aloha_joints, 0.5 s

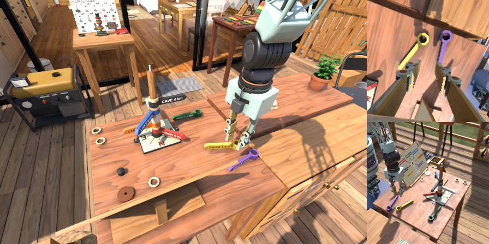R joints 19 41 118 -4 20 -118, 672 -232 123, 2 -3 -100, -98 -21 -1, 42. Torso joints 148. Base. Camera 350 144 617, 66 -32 -68, -41 -91 3
[0.335, 0.708, 2.052, -0.068, 0.357, -2.052, 0.24, 0.148, 0.000, 0.000, 0.000]

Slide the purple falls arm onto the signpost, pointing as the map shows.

[0.446, 0.780, 2.054, -0.004, 0.310, -2.162, 0.24, 0.148, 0.000, 0.000, 0.000]
